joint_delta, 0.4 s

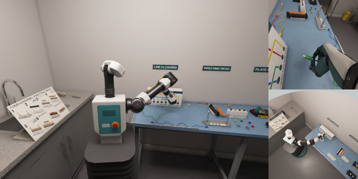R joints -31 127 76 -83 65 -36, 460 -592 109, 40 -12 -91, -65 -74 -19, 0, tips 18 36 106, 19 53 108, 7 45 63, -10 43 56, -22 42 51. Torso joints 275. Base. Camera -821 -113 746, 94 -6 -34, -6 -100 0

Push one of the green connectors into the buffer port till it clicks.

R431487452546365316500t501504498i501495498m500500500r500500500l500500500 B500500500
